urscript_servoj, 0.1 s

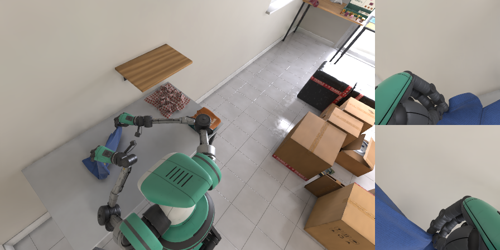R joints 103 53 -92 101 44 -23 48, 679 -101 175, 49 30 -82, 70 42 57, 0, tips 13 49 120, 25 54 125, 4 58 126, -13 50 122, -28 52 109. L joints 59 8 -41 126 -31 -115 40, 537 109 254, 52 25 -82, -74 -35 -58, 0, tips 17 -53 119, 25 -55 125, 4 -55 124, -13 -51 122, -27 -52 109. Torso joints 163. Base. Camera -54 214 1225, 33 -50 -80, -73 -67 11
servoj([1.7985, 0.9283, -1.6112, 1.7588, 0.7729, -0.3936, 0.8432]) # right
rq_move(255) # right
set_thumb([0.013, 0.049, 0.120]) # right
set_index([0.025, 0.054, 0.125]) # right
set_middle([0.004, 0.058, 0.126]) # right
set_ring([-0.013, 0.050, 0.122]) # right
set_little([-0.028, 0.052, 0.109]) # right
servoj([1.0219, 0.1456, -0.7090, 2.1926, -0.5479, -2.0077, 0.6985]) # left
rq_move(255) # left
set_thumb([0.017, -0.053, 0.119]) # left
set_index([0.025, -0.055, 0.125]) # left
set_middle([0.004, -0.055, 0.124]) # left
set_ring([-0.013, -0.051, 0.122]) # left
set_little([-0.027, -0.052, 0.109]) # left
set_torso([0.163])
set_base([0.000, 0.000, 0.0000])

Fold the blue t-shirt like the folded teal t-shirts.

servoj([1.7990, 0.9284, -1.6117, 1.7583, 0.7739, -0.3929, 0.8424]) # right
set_thumb([0.019, 0.071, 0.108]) # right
set_index([0.020, 0.037, 0.117]) # right
set_middle([0.005, 0.047, 0.120]) # right
set_thumb([0.020, -0.070, 0.109]) # left
set_index([0.020, -0.038, 0.117]) # left
set_middle([0.004, -0.047, 0.121]) # left
set_base([0.000, 0.000, 0.0003])
